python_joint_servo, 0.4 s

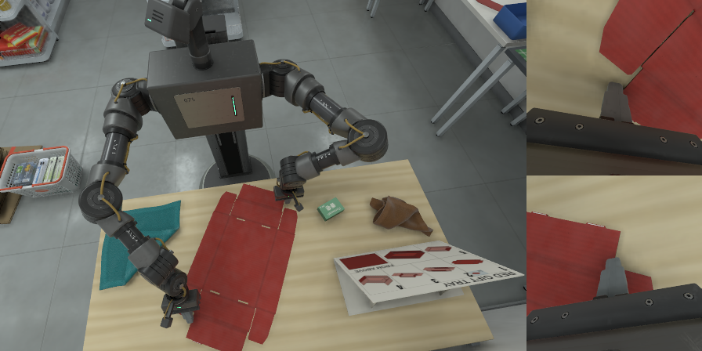R joints 91 13 -120 61 -43 -10 -38, 762 -180 18, 53 2 -85, 0 -100 -2, 0. L joints 100 32 -124 129 -62 -11 3, 391 234 12, 1 1 -100, 0 -100 -1, 0. Torso joints 681. Base. Camera 756 98 995, -45 5 -89, 15 99 -2
right.servo_j([1.583, 0.228, -2.098, 1.059, -0.744, -0.171, -0.659])
right.gripper.move(0.000)
left.servo_j([1.749, 0.554, -2.163, 2.259, -1.089, -0.190, 0.046])
left.gripper.move(0.000)
torso.move(0.681)
base.move(0.000, 0.000, 0.000)

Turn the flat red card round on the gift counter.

right.servo_j([1.568, 0.191, -2.094, 1.026, -0.737, -0.187, -0.652])
left.servo_j([1.723, 0.501, -2.147, 2.302, -1.088, -0.170, 0.134])
